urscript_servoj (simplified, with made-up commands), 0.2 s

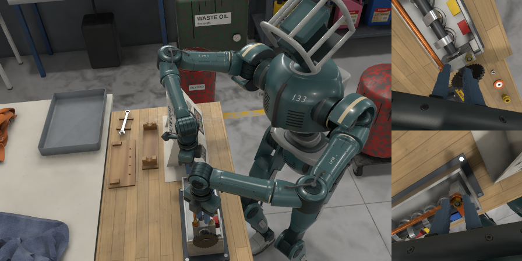R joints 104 36 -111 107 -82 75 118, 434 -136 184, 0 0 -100, -78 -63 0, 21. L joints 86 17 -83 73 -95 94 -112, 538 64 200, -1 -2 -100, -22 98 -1, 22. Torso joints 433. Base. Camera 968 645 1257, -43 -59 -68, -78 63 -5
right: servoj([1.8237, 0.6308, -1.9355, 1.8642, -1.4296, 1.3148, 2.0648])
right: rq_move(205)
left: servoj([1.4974, 0.2990, -1.4501, 1.2672, -1.6544, 1.6350, -1.9573])
left: rq_move(205)
set_torso([0.433])
set_base([0.000, 0.000, 0.0000])

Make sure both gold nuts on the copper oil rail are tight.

right: servoj([1.8237, 0.6301, -1.9360, 1.8641, -1.4292, 1.3155, 2.0716])
right: rq_move(191)
set_base([0.000, 0.000, -0.0002])
